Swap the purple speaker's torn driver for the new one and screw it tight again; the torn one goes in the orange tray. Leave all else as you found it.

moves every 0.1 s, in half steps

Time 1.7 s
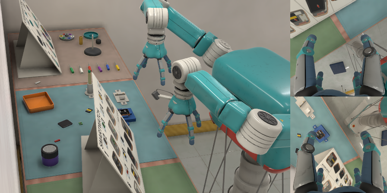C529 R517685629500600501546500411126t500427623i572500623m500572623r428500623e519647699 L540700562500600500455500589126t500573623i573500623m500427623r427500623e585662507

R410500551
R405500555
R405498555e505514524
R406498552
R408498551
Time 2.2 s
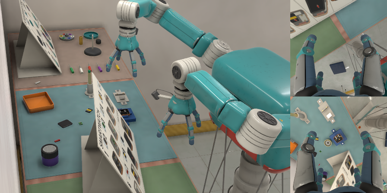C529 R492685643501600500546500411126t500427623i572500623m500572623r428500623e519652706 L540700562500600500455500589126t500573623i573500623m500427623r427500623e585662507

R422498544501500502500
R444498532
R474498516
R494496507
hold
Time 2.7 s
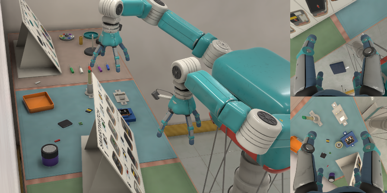C529 R479685650500600500546500411126t500427623i572500623m500572623r428500623e518654706 L539700562500600500455500589126t500573623i573500623m500427623r427500623e585662507

hold
hold
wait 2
R504494500
hold
hold
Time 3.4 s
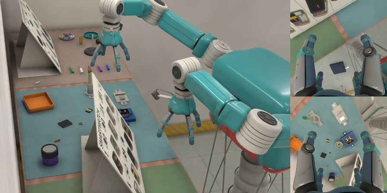C529 R479685650500600500546500411126t500427623i572500623m500572623r428500623e518654706 L539700562500600500455500589126t500573623i573500623m500427623r427500623e585662507

hold
R502494499 L503494501
R502486499e496498500 L503486501e501490502
R503474501e494494500 L503474501e501480502
R503466503e494488500 L503464501e501470504
R503458503e495482498 L503456501e503464503
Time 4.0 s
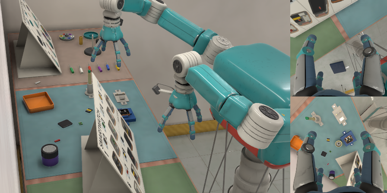C529 R479680650500600500546500411126t500427623i572500623m500572623r428500623e517653705 L540696562500600499455501589126t500573623i573500623m500427623r427500623e586658507

R500448500e493476494 L501448502e504458505
R500442500e495470493 L501442502e502454506
R503450501e497468497 L503450501e503456503
R503454501e497468499 L503454501e503458503
R503456501e499466498 L502456499e503458503
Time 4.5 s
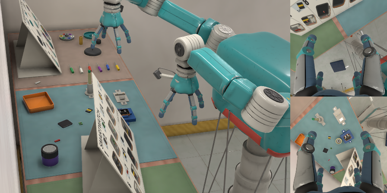C529 R479665650500600500546500411126t500427623i572500623m500572623r428500623e516644704 L540681562500600500455500589126t500573623i573500623m500427623r427500623e587645508

R500454500e499468498 L500454500e503460503
R502454499498500501500e497468497 L503454501e503460501
R503456501e497468499 L503454501e503458501
R501456502e499464498 L503454501e503458501
R501456502e499462496 L500456500e503460501
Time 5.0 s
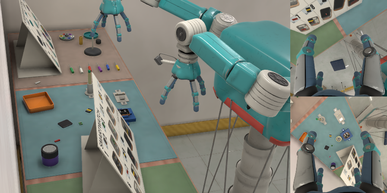C529 R479654650500600500546500411126t500427623i572500623m500572623r428500623e515635703 L540669562500600500455500589126t500573623i573500623m500427623r427500623e587634509

R503456501e501460497 L500458500e503460501
R503460501e502462499 L503462501e503464501
R503464501e499466498 L503464501e500468500
R502462499e499464498 L503462501e500466500
R502460499e499460498 L503460501e500462500
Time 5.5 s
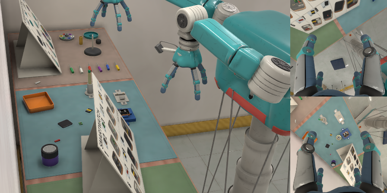C529 R479644650500600500546500411126t500427623i572500623m500572623r428500623e516625703 L540659562500600500455500589126t500573623i573500623m500427623r427500623e588624509

R502454499e501458497 L503454501e501458502
R503458501e501460497 L501456502e501462502
R503464501e500466500 L501464502e500468500
R501474502e500468504 L502474499e499472496
R501486502e499480503 L502486499
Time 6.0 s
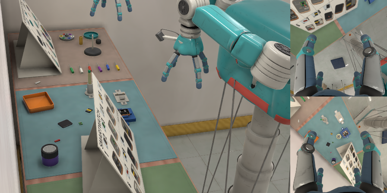C529 R479635650500600500546500411126t500427623i572500623m500572623r428500623e516615703 L539650562500600500455500589126t500573623i573500623m500427623r427500623e588614510

hold
hold
hold
hold
hold
B503500502
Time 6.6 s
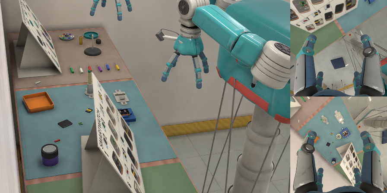C529 R479635650500600500546500411126t500427623i572500623m500572623r428500623e516614703 L540650562500600500455500589126t500573623i573500623m500427623r427500623e588614509

B514500508
B527500516
R491502493 B539501525
R491502493 B550501533
B557502536
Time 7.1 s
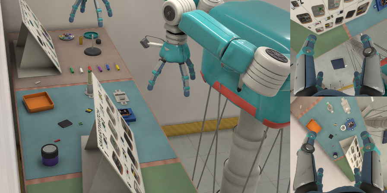C529 R459635629500600500553500415126t500427623i572500623m500572623r428500623e496614688 L527650546500600499448500585126t500573623i573500623m500427623r427500623e580614499

R499498498 B558503534
B557504528
B552505521
B542505512
R507494507 B530506501
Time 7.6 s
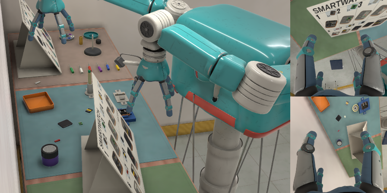C529 R434636593500600500564500423126t500427623i572500623m500572623r428500623e461614655 L513651520500600500437500577126t500573623i573500623m500427623r427500623e572614481

B516507488
hold
hold
R504496501500500500500
R499498494
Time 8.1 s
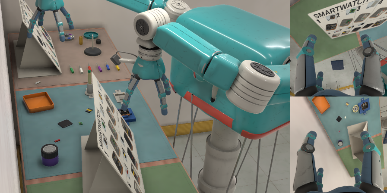C529 R434635597500600500561500421126t500427623i572500623m500572623r428500623e460614656 L510650521500600499439500579126t500573623i573500623m500427623r427500623e567614479

hold
hold
hold
hold
hold
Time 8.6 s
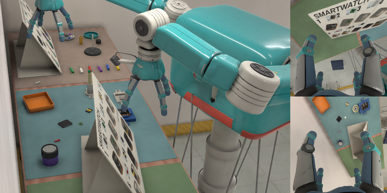C529 R434635597500600500561500421126t500427623i572500623m500572623r428500623e460614656 L510650521500600500439500579126t500573623i573500623m500427623r427500623e567614479

B500500500 E500501
E493513
E478537
E461563
E453575
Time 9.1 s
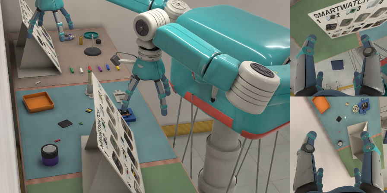C529 R434635597500600500561500421126t500427623i572500623m500572623r428500623e461614656 L510650521500600500439500579126t500573623i573500623m500427623r427500623e567614479

E460565
hold
hold
hold
hold
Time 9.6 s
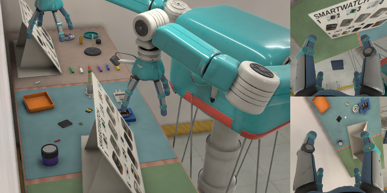C529 R434635597500600500561500421126t500427623i572500623m500572623r428500623e460614656 L510650521500600500439500579126t500573623i573500623m500427623r427500623e567614479

hold
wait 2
R502510495500518500500t500507500i493500500m500493500r507500500e503492503
R502524488500538500500t500512500i488500500m500488500r512500500e507482506
R504538483500556500500e503490503
R504548479500568500500t500509499i490500499m500490499r510500499e497506499
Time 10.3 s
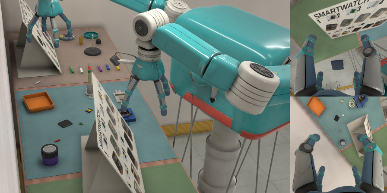C529 R434640594500600500540500408111t500438623i562500624m500562624r438500624e461612656 L510650521500600500439500579126t500573623i573500623m500427623r427500623e567614479

R503558475500574500500t500506500i489500500m500489500r511500500e493518494
R502560473500574500500t500506500i489500500m500489500r511500500e494518490
R504562473500574500500t500505500i488500500m500488500r512500500
R504558473498574501500t500506500i496500500m500496500r504500500
R504558473498574501500t500507500i496500500m500496500r504500500
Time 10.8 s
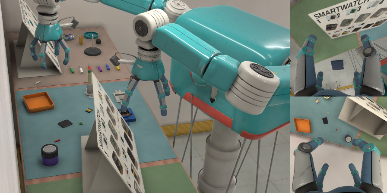C529 R434657587500600500472500404088t500447623i548500623m500548623r452500623e459617653 L510650521500600500439500579126t500573623i573500623m500427623r427500623e567614479

R504560473499574498500t500508500i497500500m500497500r503500500
R502560473499574498500t500501500i492500499m500492499r508500499
R502560473500574500500t500513499i474500495m500474495r526500495
R503560475500576500500t500503500i499500500m500499500r501500500
R505558474500576500500t500513498i488500498m500488498r512500498
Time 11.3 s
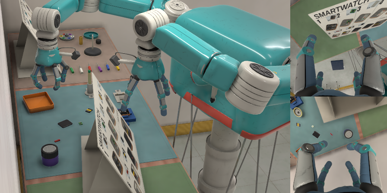C529 R435674579500600500417501444061t500458623i532500621m500532621r468500621e457624647 L510650521500600499439500579126t500573623i573500623m500427623r427500623e567614479

R505558474500574500500t500497500i512500502m500512502r488500502
R502558473498574501500i509500501
R502560473498574501500
R505560474500574500500
R505560474500576500500e498528468
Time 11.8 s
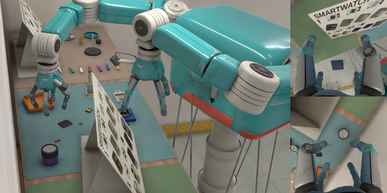C529 R435691572500600500401500510075t500456623i544500623m500543623r457500623e456632640 L510650521500600499439500579126t500573623i573500623m500427623r427500623e567614479

R504558473500574500500e501522470
R503556475500574500500
R504550477500572500500
R504538483500562500500
R502526488500548500500
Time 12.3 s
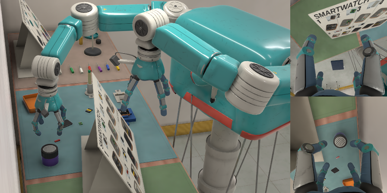C529 R435705565500600500425500566075t500456623i544500623m500544623r456500623e457639633 L510650521500600500439500579126t500573623i573500623m500427623r427500623e567614479

R502512495500528500500
hold
hold
R501496502
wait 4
R501498502
hold
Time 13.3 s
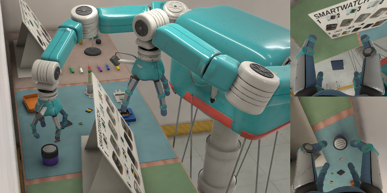C529 R435708564500600500437500577075t500456623i544500623m500544623r456500623e457641632 L510650521500600500439500579126t500573623i573500623m500427623r427500623e567614479

hold
hold
R498520501
R494546502
R493556503
R494548502
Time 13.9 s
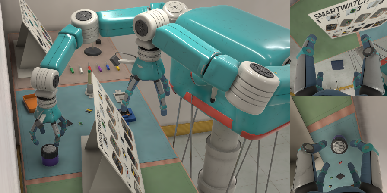C529 R434716564501600500437500577075t500456623i544500623m500544623r456500623e458645630 L510650521500600500439500579126t500573623i573500623m500427623r427500623e567614479

R498526501
R501506502
hold
hold
R502518499
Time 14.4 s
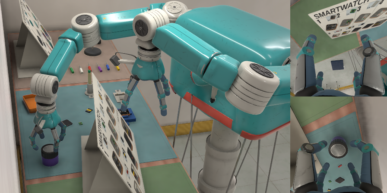C529 R433720564500600500437500577075t500456623i544500623m500544623r456500623e458648630 L510650521500600500439500579126t500573623i573500623m500427623r427500623e567614479

R502536499
R503536501
R501522502
hold
R501500502
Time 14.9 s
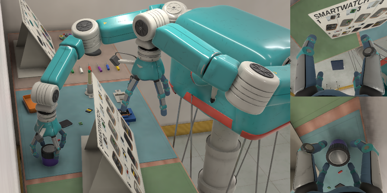C529 R433727564500600500437500577075t500456623i544500623m500544623r456500623e459652628 L510650521500600500439500579126t500573623i573500623m500427623r427500623e567614479

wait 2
R503498501t500504500i496500500m500496500r504500500
Rt500512500i488500500m500488500r512500500
R503498501t500512500
Rt500508500i492500500m500492500r508500500
R501498502t500509497i486500496m500486496r514500496
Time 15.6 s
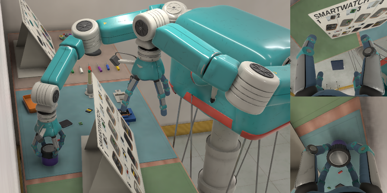C529 R433728564500600500437500577054t500467623i534500623m500534623r466500623e459652628 L510650521500600500439500579126t500573623i573500623m500427623r427500623e567614479

Rt500521492i470500487m500470487r530500487
Rt500529486i461500478m500460478r539500478
Rt500527488i463500481m500463480r537500480
Rt500525489i465500482m500465482r535500482
R503492501t500523490i467500484m500466483r533500483
R500478511500508500500t500522491i468500485m500468485r532500485e496482510
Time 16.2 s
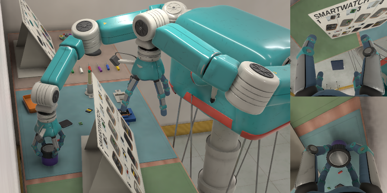C529 R433728564500600500437500577049t500469622i531500622m500531622r469500622e459652628 L510650521500600500439500579126t500573623i573500623m500427623r427500623e567614479

R497464525500516500500i469500486m500469485r531500485
R493466557498522501500t500521492i470500487m500469486r530500486
R489476591500526500500
R486486609500528500500i471500487m500470487r530500487
R487492611500530500500r529500487
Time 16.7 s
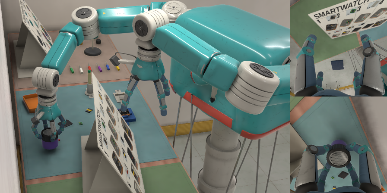C529 R431722582500600500454500589049t500469622i531500622m500531622r469500622e457646646 L510650521500600500439500579126t500573623i573500623m500427623r427500623e567614479

R490494610500530500500e507476592
R497494611500528500500e514470589
R507494614500528500500t500520492m500471487
R515494611500528500500i472500488r528500488
R525500609502528499500
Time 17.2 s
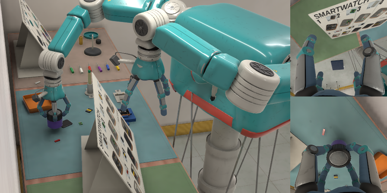C529 R431722613500600500480500598049t500469622i531500622m500531622r469500622e461639671 L510650521500600499439501579126t500573623i573500623m500427623r427500623e567613479

R526496608502530499500
R527498610500530500500
R527500605500528500500
R526508595500528500500
R521516580502528499500
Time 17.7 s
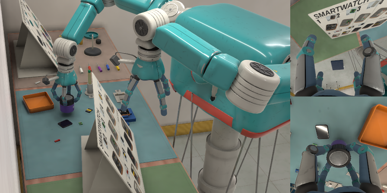C529 R438723641500600500508500600049t500469622i531500622m500531622r469500622e472630690 L510650522500600499439500579126t500573623i573500623m500427623r427500623e567613479

R512520547502524499500
R506520519500518500500
R501512504500510500500
hold
R502496499
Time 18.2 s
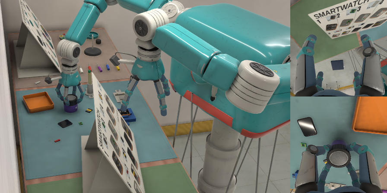C529 R440728647500600500522500598049t500469622i531500622m500531622r469500622e474630692 L510650521500600500439500579126t500573623i573500623m500427623r427500623e567613479

hold
hold
R500498500
R500502500
R501504502
R503496501
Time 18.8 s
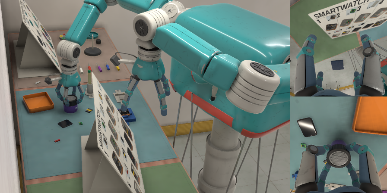C529 R440728647500600500522500598049t500469622i531500622m500531622r469500622e474631692 L510650521500600500439500579126t500573623i573500623m500427623r427500623e567613479

hold
hold
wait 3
R501504502
R503512501
R505516502500496500500
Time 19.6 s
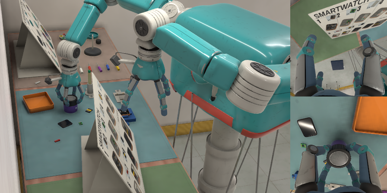C529 R440729647500600500522500598049t500469622i531500622m500531622r469500622e474631692 L510650521500600500439500579126t500573623i573500623m500427623r427500623e567613479

R505520502500488500500
R503520503499464498500i471500487r529500487
R503520503501436497500
R503520503502414499500
R503520503502400499500t500521492i470500487m500470487r530500487
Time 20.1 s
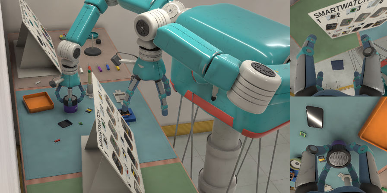C529 R440729647499600500488500599049t500469622i531500622m500531622r469500622e474631692 L511650521500600500439500579126t500573623i573500623m500427623r427500623e567613479

R503520503501394497500
R503520503501392497500
R503520503500392500500
R503520503500392500500
R505518502502392499500e492508490
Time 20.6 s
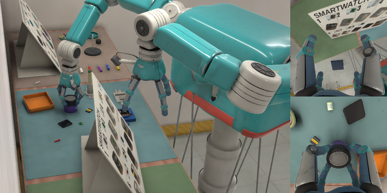C529 R440729647499600500407499537049t500469622i531500622m500531622r469500622e474632693 L511650521500600500439500579126t500573623i573500623m500427623r427500623e567613479

R505520502502392499500
R505520502500394500500
R505518502499392498500
R505520502501390497500
R505520502502392499500
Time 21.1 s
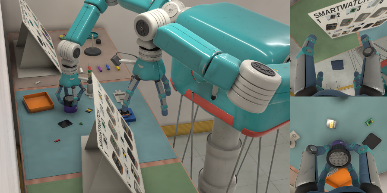C529 R440729647500600500413500451049t500469622i531500622m500531622r469500622e474631692 L511650521500600500439500579126t500573623i573500623m500427623r427500623e567613479

R505518502500392500500
R505520502500394500500
R505520502500392500500
R505518502501392497500e495504493
R505520502501392497500
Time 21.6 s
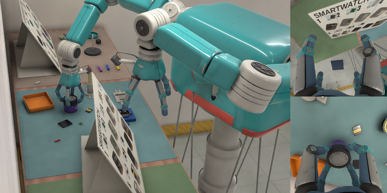C529 R440729647499600500503500400049t500469622i531500622m500531622r469500622e473631692 L511650521500600500439500579126t500573623i573500623m500427623r427500623e567613479

R505518502500392500500
R506518504500392500500
R506520504501392497500
R506520504501392497500
R506518504499394498500
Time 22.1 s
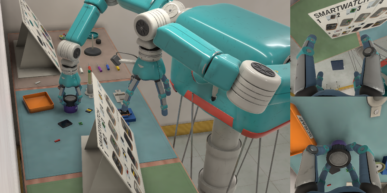C529 R440729646499600500585501448049t500469622i531500622m500531622r469500622e474631692 L510650521500600500439500579126t500573623i573500623m500427623r427500623e567613479

R506518504499394498500
R506520504502392499500
R506520504502394499500e496506495
R506518504501394497500e496504495
R504518505501406497500e497506497
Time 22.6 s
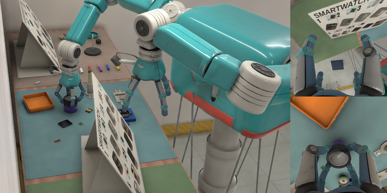C529 R440728646499600500591501541049t500469622i531500622m500531622r469500622e474631692 L511650521500600500439500579126t500573623i573500623m500427623r427500623e567613479

R504520505501422497500e497506497
R506520504501452497500
hold
hold
hold
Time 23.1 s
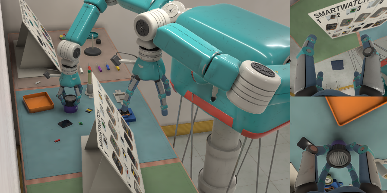C529 R440728646499600500570500571049t500469622i531500622m500531622r469500622e473630692 L510650521500600500439500579126t500573623i573500623m500427623r427500623e567613479

R503508503t500516494i477500491m500477491r523500491
R503498501t500505498i492500498m500492498r508500498
R501496502500500500500t500499500i501500500m500501500r499500500
R501494502t500498500i502500500m500502500r498500500
R503492501500510500500t500497500i503500500m500503500r498500500
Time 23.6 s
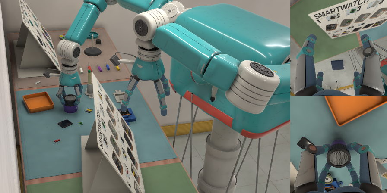C529 R440728647500600500570500571053t500467622i533500622m500534623r467500622e474630692 L510650521500600500439500579126t500573623i573500623m500427623r427500623e567613479

R502492499500522500500t500496500i503500500m500503500r497500500
R500494500500542500500t500495500i504500500m500504500r496500500
R501498502500564500500t500496501r496500501
R501498502500586500500i503500501m500503501
R502498499500598500500r498500501
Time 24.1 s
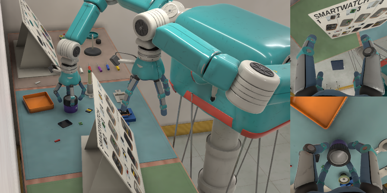C529 R440727647500600500595500530063t500461623i538500622m500538623r462500623e474630692 L510650521500600499439500579126t500573623i573500623m500427623r427500623e567613479

R502498499500604500500
R503498501500606500500r499500500
R501498502500606500500
R501498502500606500500e499494498
R502498499500606500500
